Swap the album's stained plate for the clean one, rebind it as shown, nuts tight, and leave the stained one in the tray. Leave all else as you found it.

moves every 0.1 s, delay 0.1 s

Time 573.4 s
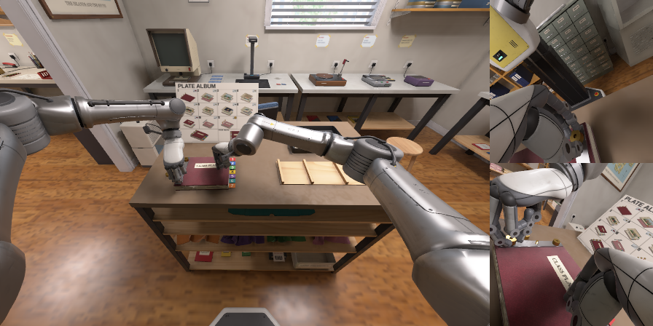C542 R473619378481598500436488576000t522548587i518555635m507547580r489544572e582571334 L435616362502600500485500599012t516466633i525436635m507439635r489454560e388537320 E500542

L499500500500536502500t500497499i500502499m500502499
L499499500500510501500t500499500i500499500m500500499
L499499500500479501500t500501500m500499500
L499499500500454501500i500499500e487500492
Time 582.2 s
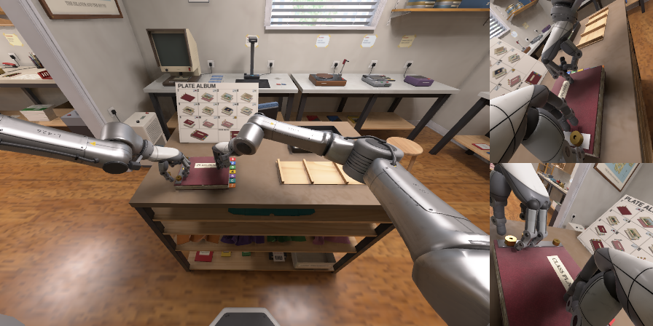C542 R473618378481598500436488576000t522548587i518554635m507547580r489544572e582571334 L435616363500600499424499435035t514475634i525424635m506424636r489456571e370513293 E500542

L500500499501483500500
L501500499501474500500
L501500500501463500500
Ri498509502 L500500500501453499500e498524508
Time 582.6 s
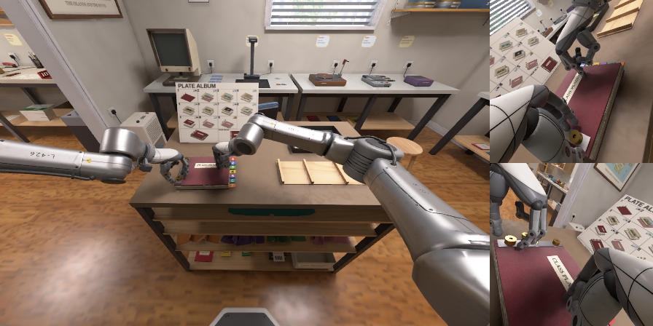C542 R473619378482598500436488576000t522548587i518554635m507547580r489544572e582571334 L435616362499600499448499415035t514475634i525424635m506424636r489456571e362525289 E500542

L501500500501448499500t501497500i500502500m500503500
L502500500501443500500t501494500i500505500m500505500e522511536
Ri498509502 L502500500500441501500m500505500
L502501500499439501500t501495500i500505500m500505500e539504549
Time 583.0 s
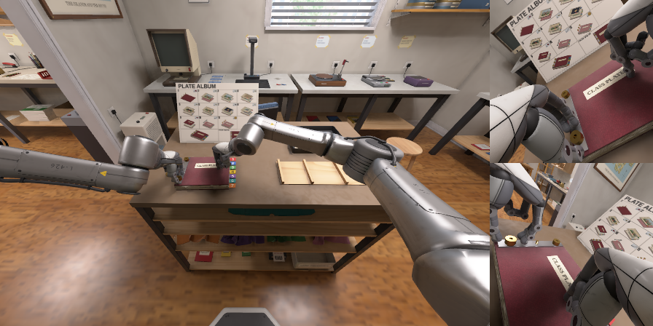C542 R473619378482598500436488576000t522548587i518555635m507547580r489544572e582571334 L435616363502600500522500402027t515471634i525427635m506428636r489456571e365533296 E500542

L502502499499439501500t501496500i500505500m500505500
Ri499508501 L501501499499439502500t501496500i500505500m500505500e546503544
L501501499498447503500t500500499i500505500m500506500
L502500499498469503500t500500499i500505500m500506500
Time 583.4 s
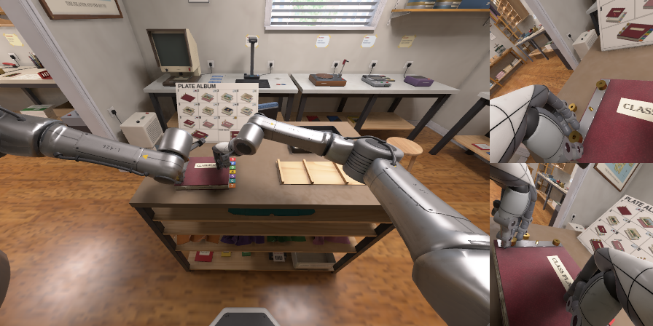C542 R473619378481598500436488576000t522548587i518555635m507547580r489544572e582571334 L435617363503600501583499445019t515468635i525432635m506433636r489456571e379535313 E500542

L501500498498489502500i500505500m500506500
L500499498499498501500t500501500i500505500m500501499
L501500499i500502500m500502499
Lt500496499i499502499m500503498r500500499
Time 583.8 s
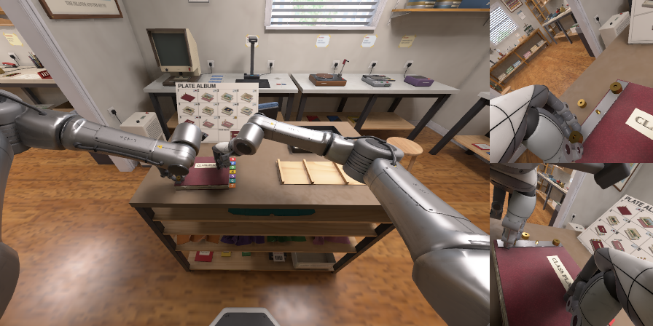C542 R473619378482598500436488576000t522548587i518554635m507547580r489544572e582571334 L435617362500600501595500470015t515469634i526437636m506437636r489456571e385535318 E500542

L501500499500507500500t500493499i499503498m500505498r500500497
L501499500500529500500t500493498i499504498m500505498
L501499500500549500500t500494499m500505498r500500497e471496475
Ri499507501 L501499499500558500500t500494499m500506498r500500497
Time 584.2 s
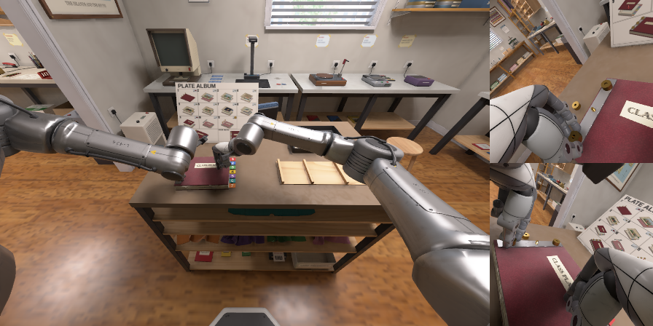C542 R473619378481598500436488576000t522548587i518554635m507547580r489544572e582571334 L435617363500600500584500446013t516466634i526437635m506438635r489456568e382535316 E500542

Ri498508502 L501499499500560499500t500492498i499505498r500500497
L501499499500560499500t500491497m500506497r500500497e460497454
L501499499501560499500t500491497m500507497r500499497
Ri499506501 L501498499501558499500t500491498r500499497e475490462
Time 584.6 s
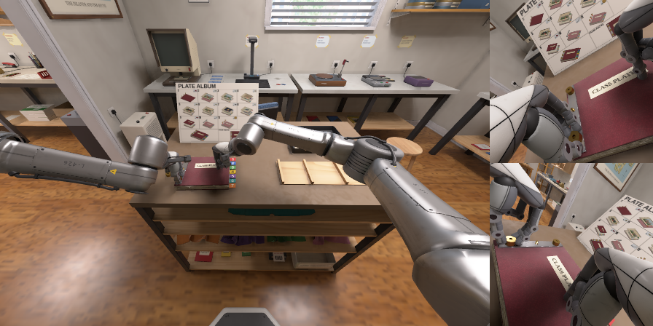C542 R473619378481598500436488576000t522548587i518555635m507547580r489544572e582571334 L435617363499600499515499401012t516466633i526438635m507438635r489456565e368534300 E500542

Ri499506501 L500498499500554498500t500492498r500499497
Ri499505501 L501498499500549498500t500492498
Ri499507501 L501498499500542498500t500492498r500499498e507474499
L501498499500529498500t500492498
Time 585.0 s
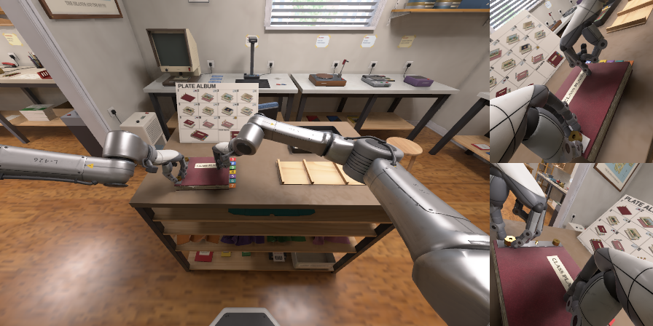C542 R473619378481598500436488576000t522548587i518554635m507547580r489544572e582571334 L435617362499600500444499417012t516466634i526437635m507438636r489455561e362528289 E500542

L501498499500519499500t500492498r500499499e516473510
Ri499506501 L501499499500514500500t500492498
L500499499500513500500t500492498
Ri499507501 L499499501500513501500t500494498i499504499m500506497e525472517
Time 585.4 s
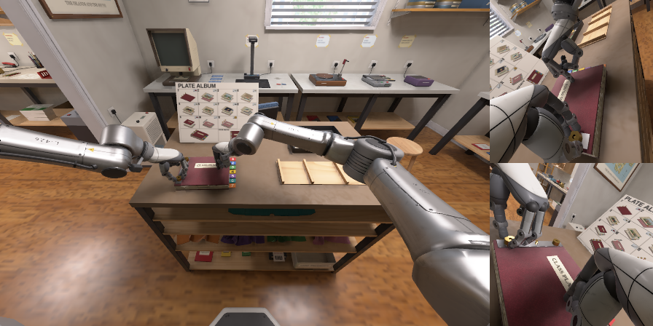C542 R473619378481598500436488576000t522548587i518554635m507547580r489544572e582571334 L435617362500600500423500437012t516466634i526437635m507438636r489454560e367517292 E500542

L500499500500516501500t500495499m500505498
L501499499500518501500t500495499m500506498e493520504
L501499498499521500500t500493498i499505498
L500499499499526501500t500493498i499504499
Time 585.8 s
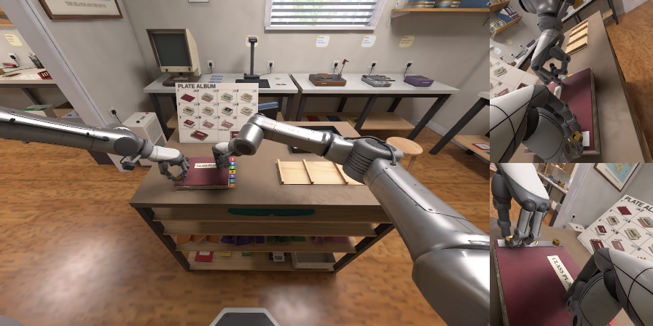C542 R473619378481598500436488576000t522548587i518554635m507547580r489544572e582571334 L435617363500600501410500456013t516466634i526437635m507438636r489454560e370515295 E500542

L501498499500532500500t500492498i499505499m499506497e498530512
L501498499500538500500t500492498
L501499499499544500500t500491497i499506498
Ri499507501 L500499499499552501500t500491498e523525535
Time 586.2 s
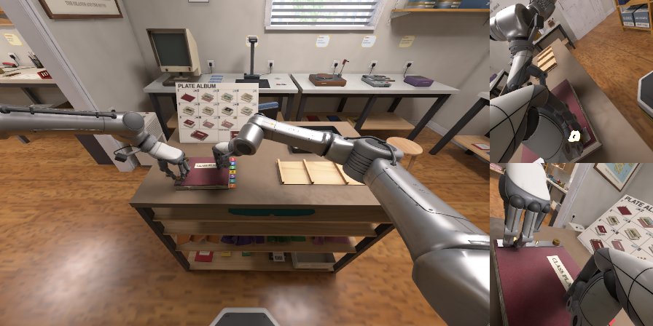C542 R473619378481598500436488576000t522548587i518554635m507547580r489544572e582571334 L435617362500600501400500503012t516466634i526437636m506438636r489454560e368527298 E500542

Ri499508501 L501499499499557501500t500491498e532519539
L501499500500560501500t500491498
L500500500500560501500t500491497e539514537
L500500500499560502500t500491497
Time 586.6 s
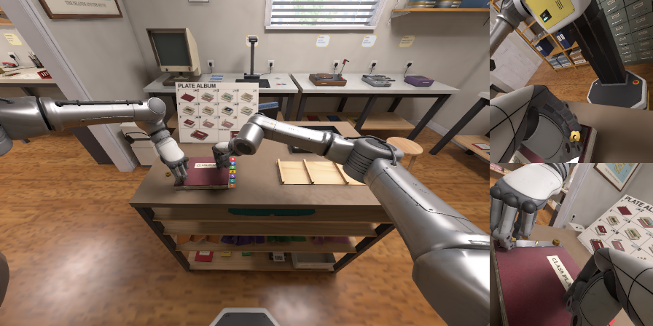C542 R473619378481598500436488576000t522548587i518554635m507547580r489544572e582571334 L435617362501600501433500574012t516466634i526438635m506439635r489454560e378535312 E500542

L500499500500560502500t500491497e538505529
L500500500500560502500t500491497
Ri498508502 L501499500500553502500t500494498i499503499m500504498
L501499501500530502500t500499500i500501500m500501500
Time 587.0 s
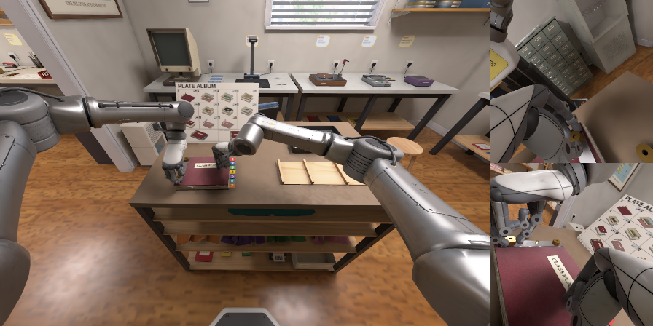C542 R473619378481598500436488576000t522548587i518554635m507547580r489544572e582571334 L435617362502600500511500599012t516466634i526438635m506439635r489454560e391537322 E500542

Ri498509502 L501498501501502502500t500501500i500499500m500499500
Ri499507501 L500498500501471502500e495499497
L500498500500450501500t500501500i500500499m500499500
L499499501500440500500t500501500i500500499m500498500e476498484
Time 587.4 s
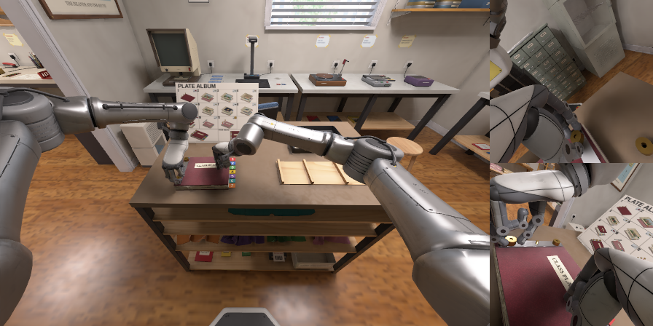C542 R473619378481598500436488576000t522548587i518555635m507547580r489544572e582571334 L435616362500600500501500600015t516468634i526435636m506438635r489454560e392538323 E500542

Ri498508501 L499499501500438500500t499503500i500497500m500496500
Ri499507501 L499499500500438500500t499507500i500489500m500490500r500501504e466492472
L499499499500438500500t499508500i499487500m500488500r500503507
L499499499500439499500t499505500i499492500r500502508e466486464
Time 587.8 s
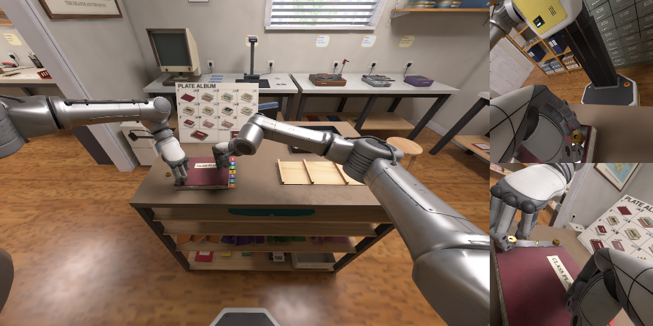C542 R473619378481598500436488576000t522548587i518554635m507547580r489544572e582571334 L435617362499600500424499565026t515472634i526429635m506431635r489455562e381535314 E500542

L499499499501443499500t500501500r500501506
L499499500501450499500i500501500r500500504e479480469
L500498499501457499500
L500499499501463499500
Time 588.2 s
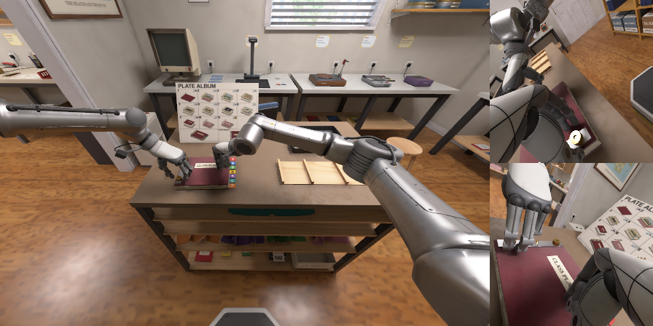C542 R473619378482598500436488576000t522548587i518554635m507547580r489544572e582571334 L435616363499600500400499495035t514475634i526424635m506424635r489456570e369528300 E500542

L501500499501468499500r500500501e501476489
L500500500501473500500
L500499500501476500500e508476497
L501499499501479500500e501490495
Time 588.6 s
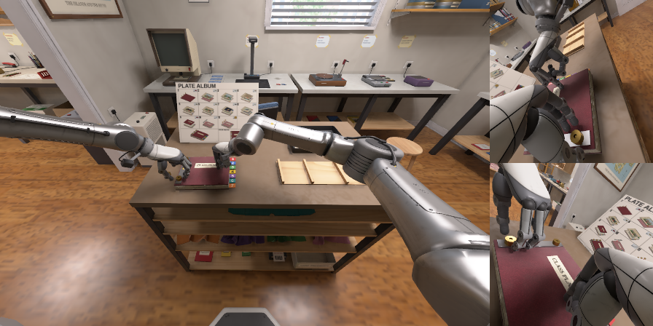C542 R473619378481598500436488576000t522548587i518554635m507547580r489544572e582571334 L435616363500600500412499453035t514475634i526424635m506424635r489456571e369517295 E500542

L503500497500481500500e490509492
L503500497500482499500
L501500498501481499500
Ri498508501 L500500499501474500500
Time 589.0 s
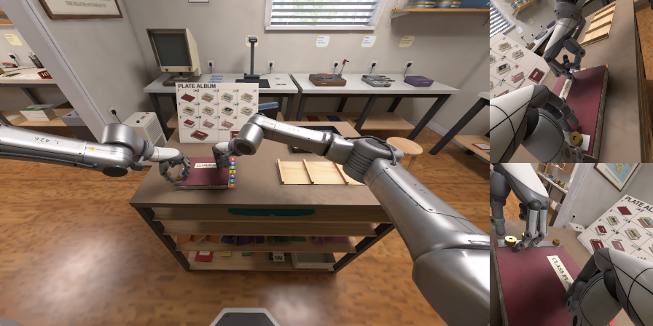C542 R473619378481598500436488576000t522548587i518554635m507547580r489544572e582571334 L435616363500600499428499430035t514475634i526424635m506424635r489456571e366518291 E500542

L500500499501464500500
L501500500501455500500
L501499500501449500500i500501500m501502500e505518517
L502500500501445500500t501496501i500504500m501505500
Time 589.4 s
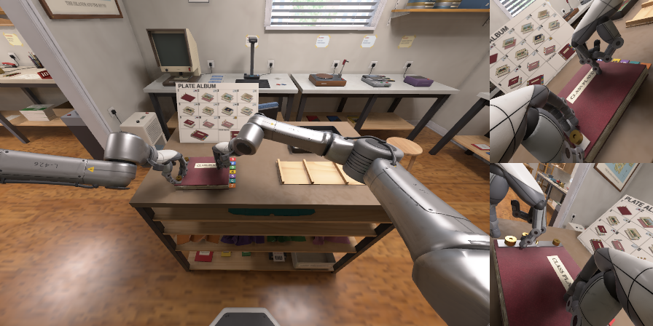C542 R473619378482598500436488576000t522548587i518554635m507547580r489544572e582571334 L435616363500600499475499403035t514475634i526424635m506424635r489456571e361531289 E500542

L502500500500442500500i500504500e529508542
L502501500500439501500i500505500m500505500
L502501500499439502500t501495500i500505500m500505500e544503550
L502502499499439502500t501495500i500505500m500505500
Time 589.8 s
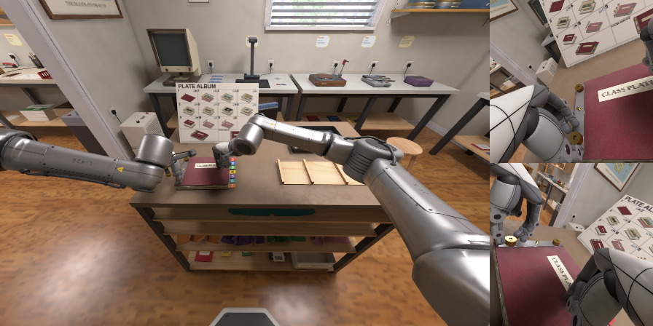C542 R473619378481598500436488576000t522548587i518554635m507547580r489544572e582571334 L435616363502600501556499417025t515471635i526429635m507430635r489456571e370535303 E500542

L501501499499442502500t501495500i500505500m500506500e544502539
L502500498498461502500t501495500i500505500m500506500
L502499498498484502500t500499500i500505500m500506500
Li500505500m499501499
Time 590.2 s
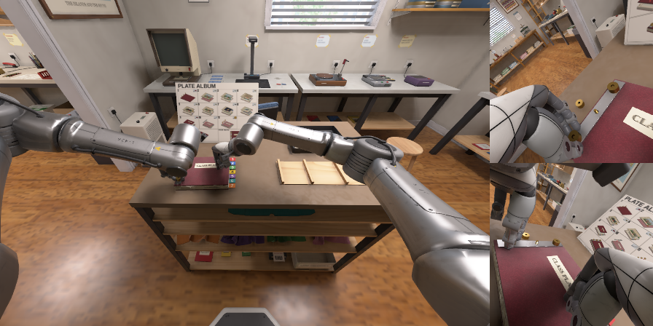C542 R473619378481598500436488576000t522548587i518554635m507547580r489544572e582571334 L435617362501600501595499470015t516466635i526435635m507434637r489456571e384536317 E500542

Lt500498499i500501500m499504498
L501500499499503501500t501492498i499501499m499505498r500500499
L501500500500522501500t501488497i499503498m500507498r500500497
L501499500500544500500t501490498m500506498
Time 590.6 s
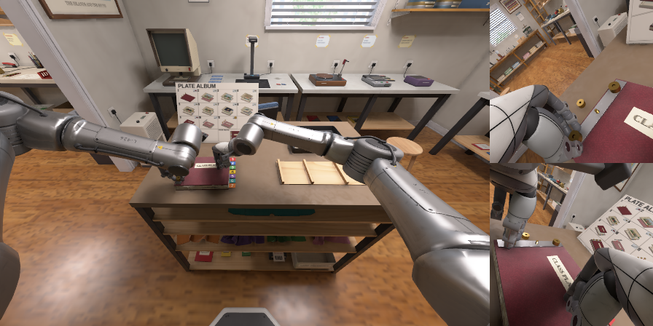C542 R473619378481598500436488576000t522548587i518554635m507547580r489544572e582571334 L435617362500600500594500466014t516465634i526436636m507435636r489456571e385536318 E500542

L500499499500557500500t501490498i499505499r500500497
L500499499500560499500t501489497m500507497r500500497e460497459
L500499499500560499500t501488497r500500497
L501499499501560499500t501487496i499505498m500508497r500500497e466493455
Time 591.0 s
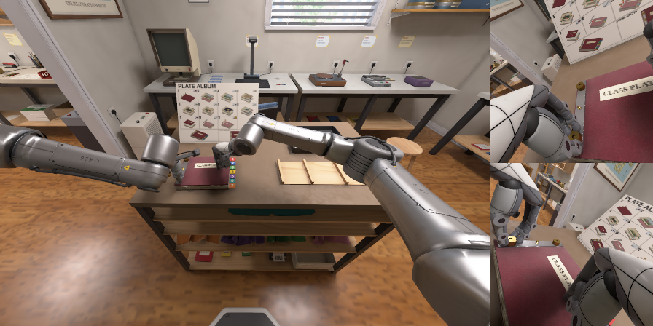C542 R473619378481598500436488576000t522548587i518554635m507547580r489544572e582571334 L435617363500600499542499409013t516465635i526437636m507435636r489456567e372535306 E500542

L500499499501559499500t501487496r500499497
L500499499500556499500t501487496r500499497
L500499500500551499500t501488496r500499497
L501499500500545498500t500488496e505475497
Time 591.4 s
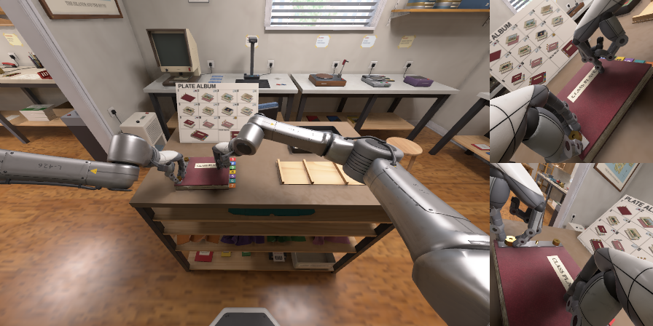C542 R473619378481598500436488576000t522548587i518554635m507547580r489544572e582571334 L435617362498600499463499407012t516465634i526437635m507436636r489455563e362532290 E500542

L501499500500534498500t500488496r500499498
L501499500500524498500t500488496m500507497
L501499500500519499500t500487496r500499499
L500499500500517500500t500487496r500499499e525469517
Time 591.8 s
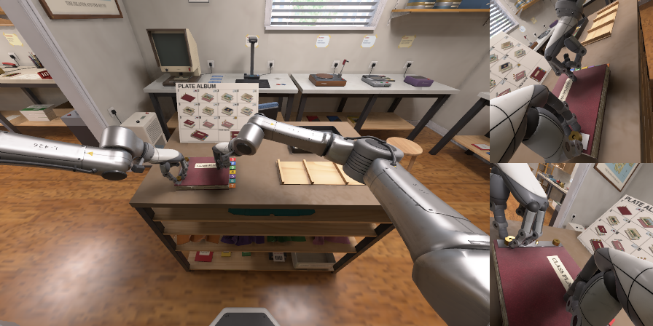C542 R473619378481598500436488576000t522548587i518554635m507547580r489544572e582571334 L435617362501600500425500434012t516465634i526437635m507436636r489454561e364522290 E500542

L500499501500517501500t500487497
L501499500500519501500t500487497
Ri499508501 L501498500500522501500t500487497
L500498500499526501500t500487496
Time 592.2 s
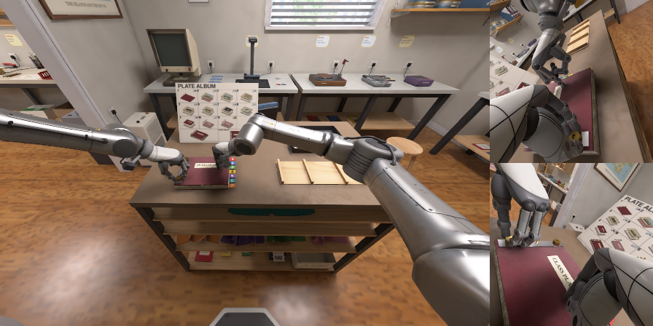C542 R473619378481598500436488576000t522548587i518555635m507547580r489544572e582571334 L435617363500600501411501455012t516465635i526437635m507436636r489454560e369516295 E500542

L501498499499532500500t500487496e499528513
L502499499499538500500t500488496
L502499500500544500500t500488496
L501499500500551501500t500487496e523524535
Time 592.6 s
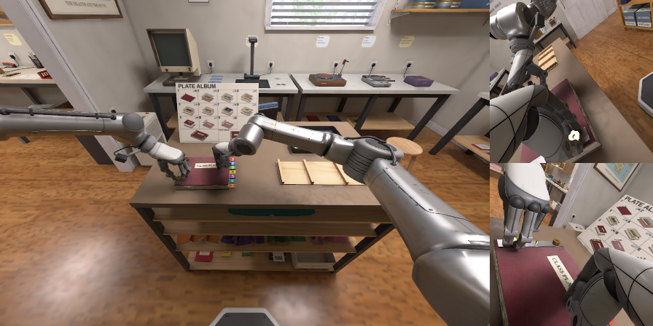C542 R473619378482598500436488576000t522548587i518554635m507547580r489544572e582571334 L435617362500600501400500501013t516465635i526437635m507436636r489454560e368527298 E500542

L501499500499557501500t500487496
L502499500499560501500t500487496e538517541
L501499500499560501500t500487496
L501499500499560502500t500487496e541508534
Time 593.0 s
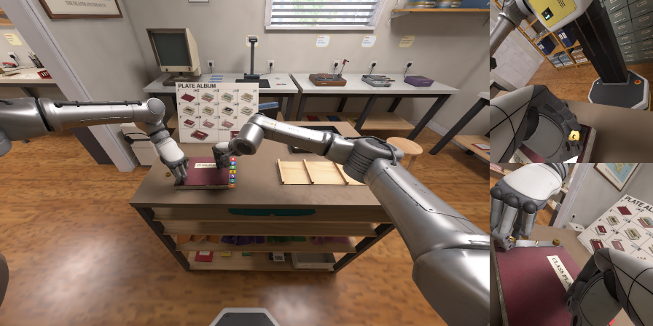C542 R473619378482598500436488576000t522548587i518554635m507547580r489544572e582571334 L435617362501600501432500573013t516465634i526437635m508436636r489454560e378535311 E500542

L501499499500560502500t500487496e538502528
L501499499500561502500t500487496e534501523
L501499499500555502500t500491498i499503499m499505499
L501499500500533502500t500497500i500501500m500501500e516501510
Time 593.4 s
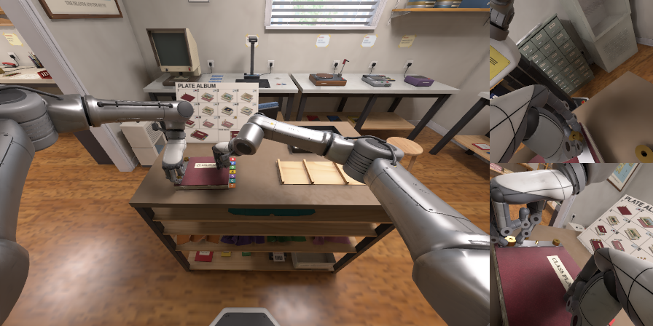C542 R473619378481598500436488576000t522548587i518554635m507547580r489544572e582571334 L435617362502600501510499600013t516465634i526437635m507436636r489454560e391536322 E500542

L501498499500506502500t500501500i500499500m500499500
L501498499500475502500
L500499500500454501500t500500499i500499499m500499499e487501492
L499499500500444500500t500500499i500499500m500498500
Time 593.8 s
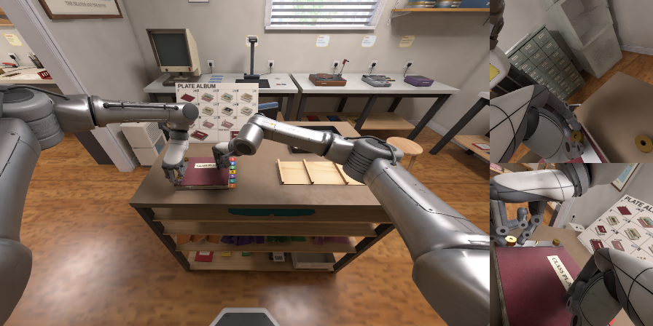C542 R473619378481598500436488576000t522548587i518555635m507547580r489544572e582571334 L435617362500600500514500599016t516467635i526435635m507435636r489454560e393536323 E500542

L499499500500442500500t500503500i500497500m500496500e473497481
L499499499499442499500t499507500i500493500m500492500r500502504
L499499500500442499500t498509500i500491500m500490500r500503507e467492471
L499499499500442499500t499505500m500493500r500503507
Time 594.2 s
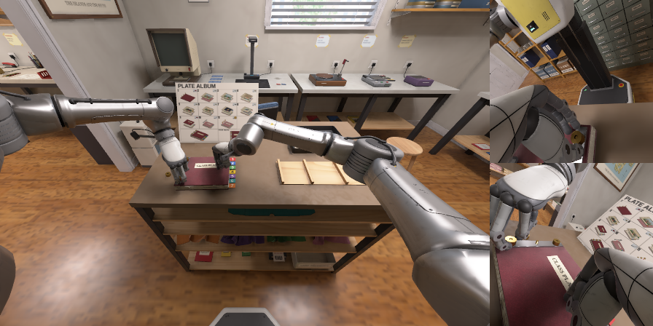C542 R473619378481598500436488576000t522548587i518555635m507547580r489544572e582571334 L435617362500600500430500572026t515472634i526430635m507429636r489455562e382534315 E500542

L499498499500444499500r500501506e470485466
L499498499500449499500t500499500r500500505
L500498500501455499500
L500499499501462499500e491480480
